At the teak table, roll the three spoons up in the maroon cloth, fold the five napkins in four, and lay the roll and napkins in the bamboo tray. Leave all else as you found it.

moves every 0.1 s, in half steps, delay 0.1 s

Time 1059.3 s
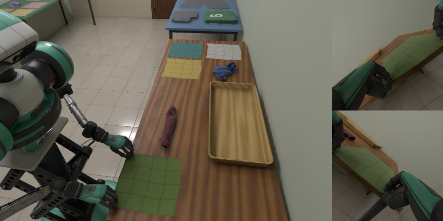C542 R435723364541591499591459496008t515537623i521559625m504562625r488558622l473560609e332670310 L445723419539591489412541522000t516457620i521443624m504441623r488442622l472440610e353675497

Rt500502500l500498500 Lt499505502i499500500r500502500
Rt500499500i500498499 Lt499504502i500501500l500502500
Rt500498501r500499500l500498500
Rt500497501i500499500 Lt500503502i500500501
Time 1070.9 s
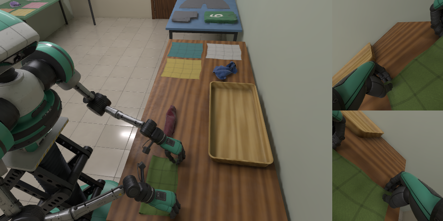C542 R496721353510599499599490496006t515536624i521558626m504558625r488558622l472559609e388675320 L504720409510599498404510525006t515463624i521442625m504442625r488442622l472440610e409680469

R504500500t500495500i500505500m500505500r500505500l500506500 Lt500505500i500495500m500495500r500495500l500494500
R504500498t500498500i500502500m500502500l500503500 L504500498t501500500i500498500m500498500r500498500l500497500
R504498498t500495500i500505500m500505500r500505500l501505500 L504500498t500504500i500495500m500496500r500495500l500495500
R504498498t500497500i500502500m500502500r500503500l501502500 L504498498t500502500i500498500m500498500r500498500l500497500
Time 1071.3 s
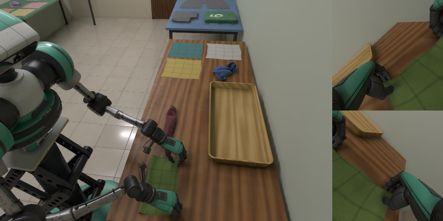C542 R497721353510599499599489496016t515531624i521562625m504563625r488563622l472565609e389675321 L505720408510599497404510525017t515469624i521437625m504437625r488437622l472435609e410680469

R504498500t500494500i500505500m500505500r500505500l500505500 L504498500t500505500i500495500m500495500r500495500l500494500
R504498500t500497500i500503500m500502500r500502500l500502500 L504498500t500502500i500498500m500498500r500498500l500498500
R506496499t500496500i500505500m500505500r500504500l500505500 L506496499t500504500i500496500m500496500r500495500l500496500
R508494498i500502500m500502500r500502500l500502500 L508494498t500502500i500498500m500498500r500498500l500498500
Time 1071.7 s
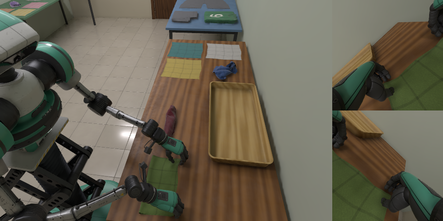C542 R498720353511599499599489496025t515526624i521567625m504567625r488568622l472569609e390674321 L506720408510599498404510525025t515473624i521433625m504433625r488433622l473430609e410680468

R509492500t500497500i500503500m500504500r500504500l500504500 L511492499t500504500i500496500m500496500r500496500l500496500
R509490500t500497500i500502500 L511490499t500502500i500498500m500498500r500498500l500498500
R508488498t500497500i500503500m500503500r500503500l500503500 L508488498t500504500i500497500m500497500r500497500l500497500
R506486499t500497500i500503500m500502500r500502500l500502500 L504486500
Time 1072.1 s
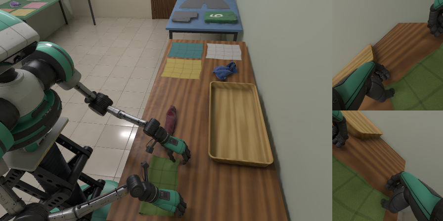C542 R499719352510599499599490496032t515523624i521570625m504571625r488571622l473573609e391674321 L508719408510599498404510525032t515476624i521429625m504430625r488429622l472427609e412679468

R502486499500498500500m500502500r500502500l500502500 L501484502i500498500m500498500r500498500l500498500
R497486499500494500500t501497500i500502500m500502500r500502500l500502500 L497484504t500502500i500498500m500498500r500498500l500498500
R492486497500490500500 L493482508
R489484497500484500500t500498500i500502500m500502500r500502500l500502500 L489480510t500502500i500498500m500498500r500498500l500498500
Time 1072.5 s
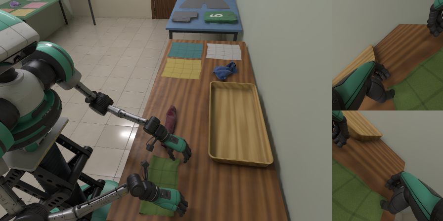C542 R500716352511599500599489498038t515520624i521573625m504573625r487574622l472576609e392673320 L508716408510599498404510525037t515479624i521427625m504427625r488426622l472424609e412678468

R486484494502478499500 L486476516499502498500e493498526
R483484493502474499500t500498500i500502500m500502500r500502500l500502500 L485476519t500502500
R481482494502470499500 L483474523499502498500i500499500m500499500l500499500
R479482495500468500500t500498500i500502500m500502500r500502500l500502500 L480474522500502500500i500499500m500499500r500499500l500499500
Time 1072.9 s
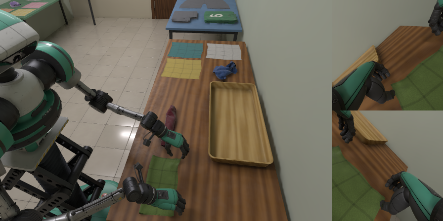C542 R497713351511599502598489514042t515518624i521575625m504575625r487576622l472578609e390671315 L505711412511599497404511526041t514481624i521425625m504425625r488425622l472423609e411678472

R478482493502466499500 L479474525500504500500m500499500l500499500
R477482491502466499500t500498500i500502500m500502500r500502500l500502500 L479474525t501502500i500499500m500498500r500498500l500498500
R477482491501464497500 L479474525499504498500i500499500m500499500l500499500
R478482493501464497500t500498500i500502500m500502500r500502500l500502500 L479474525i500498500m500499500l500498500
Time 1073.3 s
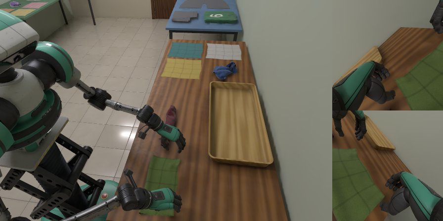C542 R492709350511599505592488536045t515517624i521577625m504577625r487578622l472580610e387667308 L501706416511599497405512528043t515482624i521424625m504424625r488423622l472421609e408679478

R478484493502464499500 L480476526t500501500m500499500l500499500
R480486492500466500500t500498500i500502500m500502500r500502500l500502500 L481476524500502500500t500501500r500499500
R481488494500470500500 L483480523500504500500m500499500l500499500
R484488495500472500500t500498500i500502500m500502500r500502500l500502500 L483482520t500502500i500499500m500498500r500498500
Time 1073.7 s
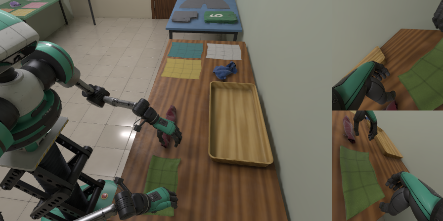C542 R488706349511599507581487558049t515515624i521579625m504579625r487580622l472582610e386662303 L497701421513599496405513529046t515483624i521423625m504423625r487422622l472420609e405678483

R485490497503476501500 L484484517500502500500m500499500l500499500
R488492495503480501500t500498500i500502500m500502500r500502500l500502500 L487486514t500502500i500498500m500498500l500498500
R491496496500486500500 L492490511m500499500
R494496497500492500500 L495494507500502500500
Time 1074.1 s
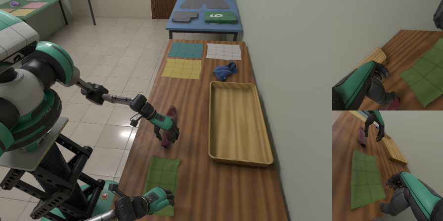C542 R485704348510599510570486570053t515513624i521581625m504581625r487582622l472584610e386661301 L494698424513599496406514531049t515485624i521421625m504421625r487421622l472419609e403678487

R496498500500496500500
hold
hold
R500502500500496500500t500499500i500501500m500501500r500501500l500501500
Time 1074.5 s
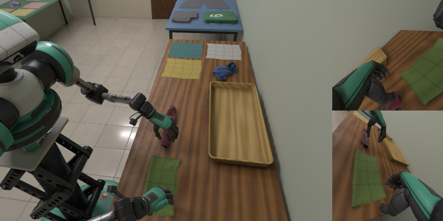C542 R485704348510599510568486572054t515512624i521582625m504582625r487582622l472584610e386660300 L494698425513599495406514532050t515486624i521421625m504421625r487421622l472418609e403678488

R499504498500494500500t500498500
R498506496500488500500i500501500r500501500
R497508495502482499500t500498500i500502500m500501500r500502500l500501500
R498512492504478498500m500501500
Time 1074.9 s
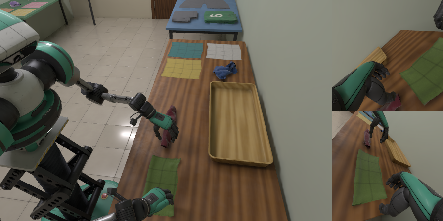C542 R484705348509599511564486576056t515511624i521582625m504583625r487583622l472585610e386660301 L494698425513599495406514532050t515486624i521421625m504421625r487421622l472418609e403678488

R498516492504474498500t500498500m500502500l501502500
R498520492502472499500i500501500r500501500
R496520493502468499500i500501500m500502500r500501500
R495522491504468500500i500501500r500501500
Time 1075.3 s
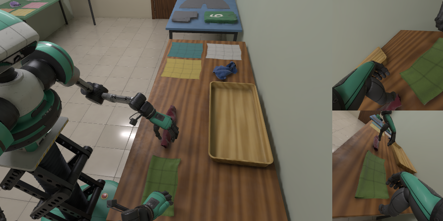C542 R484709346508599514549484586060t515509624i521584625m504584625r487585622l473588609e389661303 L494698425513599495406514532050t515486624i521421625m504421625r487421622l472418609e403678488

R495522491504468498500t500499500i500502500r500502500l500501500
R495522491504470498500i500501500m500501500r500501500
R496522493502472499500t500498500i500502500m500501500r500502500
R497522495502476499500i500501500r500501500
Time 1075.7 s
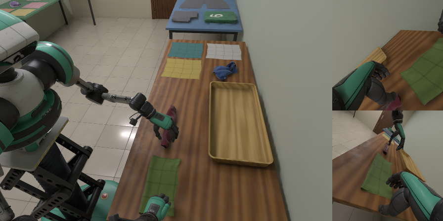C542 R483713345506598519529480594062t515508624i521586625m504586625r487586622l473589609e394661307 L494698425513599495406514532050t515486624i521421625m504421625r487421622l472418609e403678488

R497522495500478500500m500502500l500501500
R497518495500484500500i500501500r500501500
R499516498500490500500m500501500
R499516498
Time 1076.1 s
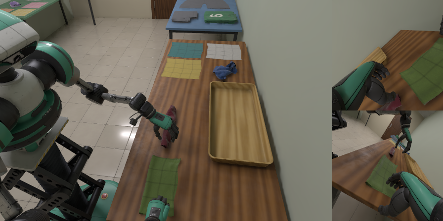C542 R483717344503598520516480597065t514507624i521587625m504587625r487587622l473589609e400660311 L494698425513599495406514532050t515486624i521421625m504421625r487421622l472418609e403678488

R500516500500498500500
R500514500
R500516500
R500516500
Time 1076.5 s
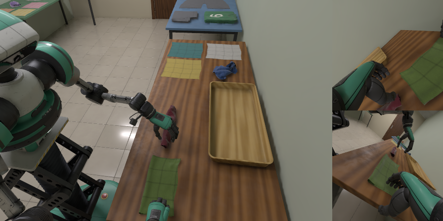C542 R482720343503598520514479597065t514507624i521587625m504587625r487588622l473589609e401661313 L494698425513599495406514532050t515486624i521421625m504421625r487421622l472418609e403678488

R500514500
R500512500
R500510500
R500508500
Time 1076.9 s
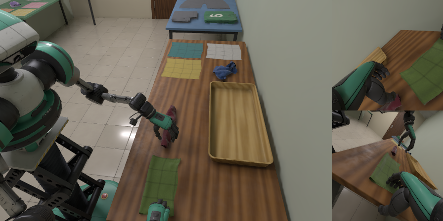C542 R483723343503598520515479597065t514507624i521587625m504587625r487588622l473589609e402661314 L494698425513599495406514532050t515486624i521421625m504421625r487421622l472418609e403678488

hold
hold
R498506496503500501500t501502500i500498500m500498501r500498500l500499500
R497504495t501506500i500497500m500499500r500494500l500495500
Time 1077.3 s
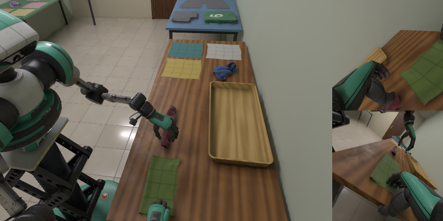C542 R483724343503598521515479597065t515507624i521587625m504588625r487588622l473589609e402661314 L494698425513599495406514532050t515486624i521421625m504421625r487421622l472418609e403678488

R497504495503500501500t501514500i500493500m500496500l500496500
R498504492503500501500t501517499i500492500m500494500r500495500l499498499
R498504492504500500500t501523497i499488499m500492500r500497500l499501498
R499504494504500498500t501521497i499489499m500492500r500497500l499499498
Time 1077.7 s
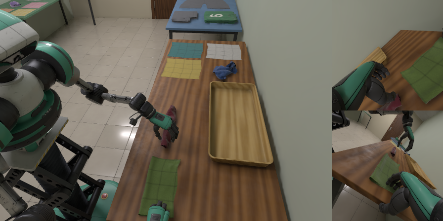C542 R482724342503597524514476596055t515514624i521583625m504585625r487582622l473582611e402661315 L494698425513599495406514532050t515486624i521421625m504421625r487421622l472418609e403678488

R498504496504500500500t501523496i500488499m500491500r500495500l499497499
R499504498504500500500t501518497r500494500l500495500
R500504500504500500500t501516497i500492499m500493499r500494500l500495500
R498504501504500500500t500497500i500502500m500498500r500499500l500499500
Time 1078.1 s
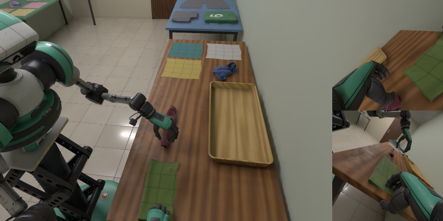C542 R482724340504596528515472595040t515521624i521575625m504578625r487576622l472578609e403661315 L494698425513599495406514532050t515486624i521421625m504421625r487421622l472418609e403678488

R498504501504500500500t500500501i500501500m500500501r500498500l500498500
R499504498504500500500t500498501i500499501m500499501r500499500l500499500
R498504496504500500500t500502500i500500501m500501501r500497500l500497500 L500500500
R497504495504500500500t501510498i500495500m500498500r500497500l500497500
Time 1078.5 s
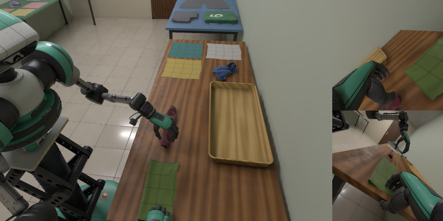C542 R482724340505595532514468594041t515519625i521575625m504576625r487573622l472576609e403661315 L494698425513599495406514532050t515486624i521421625m504421625r487421622l472418609e403678488

R499504494504500500500t501519496i500491498m500495499r500497500l500497500
R499502494504500500500t502519496i500490498m500494499
R499502494504500500500t502521494i500489498m500493499r500498500l500498500
R498502496504500500500t501518495m500495499r500497500l500497500
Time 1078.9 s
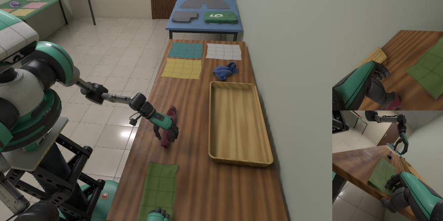C542 R482724339505593535515464592028t515528623i521569624m504573624r487570622l472572609e404660316 L494698425513599495406514532050t515486624i521421625m504421625r487421622l472418609e403678488

R499502498t501518494i500491498m500495499r500497500l500497500
R500502500503500501500t501515496m500496500r500497500l500497500
R500502500504498500500t502518494i499490498m500495500r500497500l500497500
R498502501t502517494
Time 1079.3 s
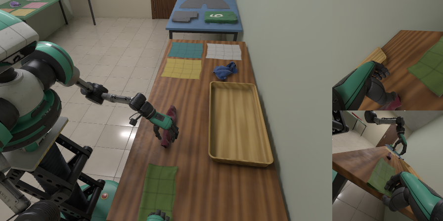C542 R482724337506592538515462591016t516534622i521564623m504567624r487567622l472569609e405660316 L494698425513599495406514532050t515486624i521421625m504421625r487421622l472418609e403678488

R498502501502500499500t501515495m500496500r500497500l500497500
R497502499502500499500t501510497i500497499m500498500r500497500l500497500
R500500500t500504500i501500501m500500501r500497500l500497500
R500500500t500498501i501502501m500501501l500497500
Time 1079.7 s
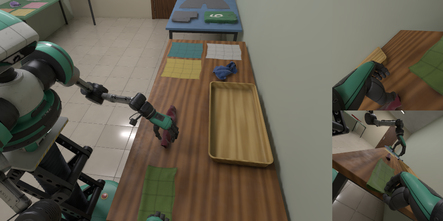C542 R481724336506592540514460590009t516538621i520560623m504564624r487563622l472565609e406659317 L494698425513599495406514532050t515486624i521421625m504421625r487421622l472418609e403678488

R500500500r500498500
R499500498t500500501i500500501r500498500l500498500
R498498496t500501500
R499498494t500502500i500499500m500499500
R499498494t500504499i500497499m500498500r500499500l501499500
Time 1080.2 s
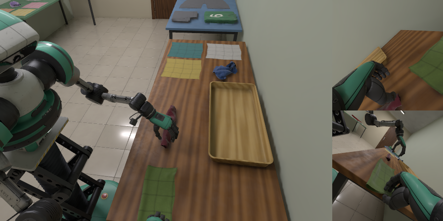C542 R481723336506592540514460591012t516536623i521562625m504565625r487561622l472563609e406659317 L494698425513599495406514532050t515486624i521421625m504421625r487421622l472418609e403678488

Rt500505499m500497500
R499498498t500505499i500497500r500499500
Rt500505498i500497499m500498499r500499500l500499500
Rt501505498i500496499m500497499r500498500l500498500
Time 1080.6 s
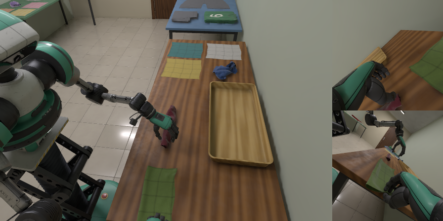C542 R481723335506592540514460591005t516541622i521559624m504563625r487560622l473562609e406658317 L494698425513599495406514532050t515486624i521421625m504421625r487421622l472418609e403678488

Rt501506498i500496499r500498500
Ri500496499m500498500
Rt501506498i499495499m500498500l500499500
Rt501508497i499494498r500499500
Rt501509496i499493498m500497499l500499500
Rt501510496i500492497r500499500l500499500
Rt501511495m500497499r500499500l500499500
Rt502512495i500491497m500497499l500499500
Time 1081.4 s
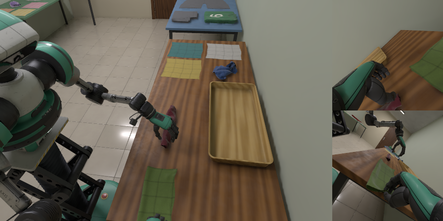C542 R481723335506592540514460590000t516545621i521558624m504558624r487556622l473558609e406658316 L494698425513599495406514532050t515486624i521421625m504421625r487421622l472418609e403678488

Rt502513494i499490496m501497499r500499500
Rt502514494i499489496m501496499l500499500
Rt502515493
hold
Ri499488496r500499500l500499500
hold
Rt502515493m500496499
Rr500499500
Rt502516493
Ri500487495l500499500
Rm500496498r500499500
hold
hold
R500502500
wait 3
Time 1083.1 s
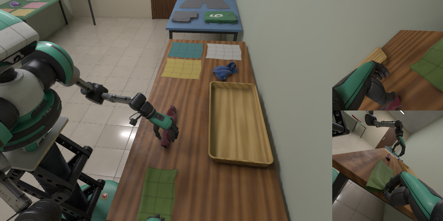C542 R481723335506592540514460590000t516546621i521558625m504557624r487554622l472555609e406658316 L494698425513599495406514532050t515486624i521421625m504421625r487421622l472418609e403678488

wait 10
R500500500
hold
R500496500
R498494501498500501500
R499490503
R501490502498500501500
R501488502497500499500
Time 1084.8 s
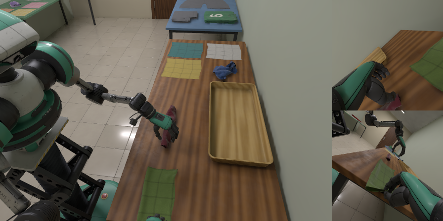C542 R481722335506592539514461591000t516546621i521558625m504557624r487554622l472555609e405659315 L494698425513599495406514532050t515486624i521421625m504421625r487421622l472418609e403678488

R500486504496500500500
R500484509494500501500
R503484510494500501500
R502484512494500501500e487498484
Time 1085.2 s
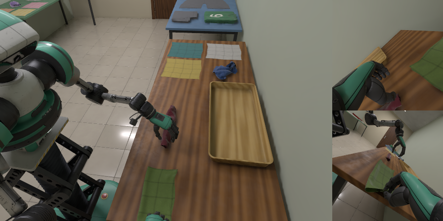C542 R481719336505593536514463592000t516546621i521558625m504557624r487554622l472555609e403660314 L494698425513599495406514532050t515486624i521421625m504421625r487421622l472418609e403678488

R501482515494500501500
R502478517494500501500
R502478517496500500500
R503476519496500500500
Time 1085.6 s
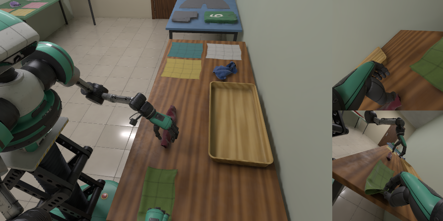C542 R482716339504595532514468594000t516546621i521558625m504557624r487554622l472555609e401659311 L494698425513599495406514532050t515486624i521421625m504421625r487421622l472418609e403678488

R502476521
R503472523498500501500
R505472527498500501500
R506470529
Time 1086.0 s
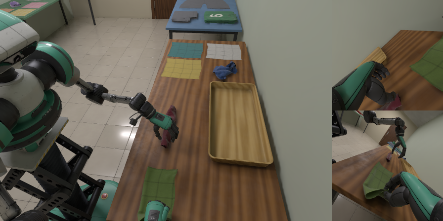C542 R482711343504595529514470594000t516546621i521558625m504557624r487554622l472555609e399659310 L494698425513599495406514532050t515486624i521421625m504421625r487421622l472418609e403678488

R505472531497500499500
R503474532
R503476532
R505480531498500501500
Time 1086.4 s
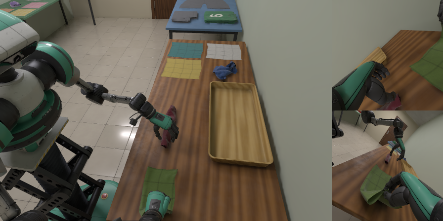C542 R483706349504596527514472595000t516546621i521558625m504557624r487554622l472555609e399659309 L494698425513599495406514532050t515486624i521421625m504421625r487421622l472418609e403678488

R506482533
R506486533
R504486534
R504486534498500501500
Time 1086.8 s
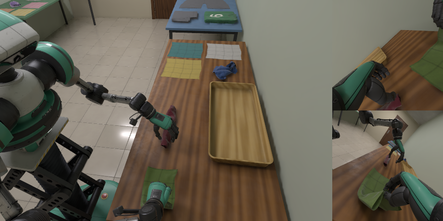C542 R484702355504596527514473595000t516546621i521558625m504557624r487554622l472555609e401659311 L494698425513599495406514532050t515486624i521421625m504421625r487421622l472418609e403678488

R504488534
R505490536497500499500
R505492536
R506492533497502499500
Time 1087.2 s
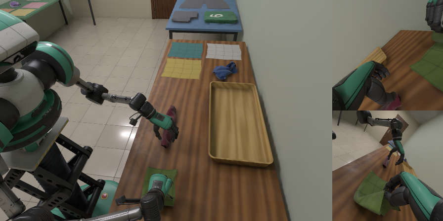C542 R485700362503597525514474596000t516546621i521558625m504557624r487554622l472555609e402659312 L494698425513599495406514532050t515486624i521421625m504421625r487421622l472418609e403678488

R506494533
R505498536498500501500
R503502537496500502500
R504508538496500500500
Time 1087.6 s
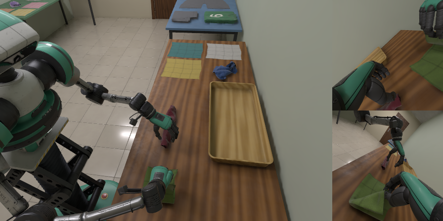C542 R486699369504597524515476596000t516546621i521558625m504557624r487554622l472555609e404660315 L494698425513599495406514532050t515486624i521421625m504421625r487421622l472418609e403678488

R505510540496500500500
R505512540496500500500
R506512537496500500500
R506512533496500500500e515494515
